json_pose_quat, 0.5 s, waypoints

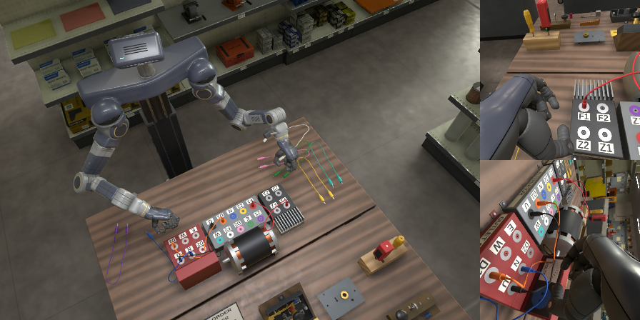R 516 -193 194, 63 -7 -78, 11 99 -1, 12, tips 17 28 106, 17 66 107, 7 44 74, -10 40 66, -21 39 59. L 499 360 203, 19 -41 -89, -91 -43 0, 14, tips 17 -26 107, 17 -68 108, 6 -43 74, -10 -40 66, -21 -39 59. Base. Camera 1181 -140 1587, -50 22 -84, 48 88 -5
{"right": {"position": [0.516, -0.193, 0.194], "rotation": [0.334, 0.048, 0.941, -0.021], "gripper": 0.012, "thumb": [0.017, 0.028, 0.106], "index": [0.017, 0.066, 0.107], "middle": [0.007, 0.044, 0.074], "ring": [-0.010, 0.040, 0.066], "little": [-0.021, 0.039, 0.059]}, "left": {"position": [0.499, 0.360, 0.203], "rotation": [0.124, 0.821, -0.521, 0.197], "gripper": 0.014, "thumb": [0.017, -0.026, 0.107], "index": [0.017, -0.068, 0.108], "middle": [0.006, -0.043, 0.074], "ring": [-0.010, -0.040, 0.066], "little": [-0.021, -0.039, 0.059]}, "base": [0.000, 0.000, 0.000]}

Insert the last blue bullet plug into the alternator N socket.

{"right": {"position": [0.449, -0.272, 0.147], "rotation": [0.063, -0.025, 0.998, 0.001], "gripper": 0.013}, "left": {"gripper": 0.015, "index": [0.018, -0.068, 0.108], "ring": [-0.010, -0.041, 0.066]}}
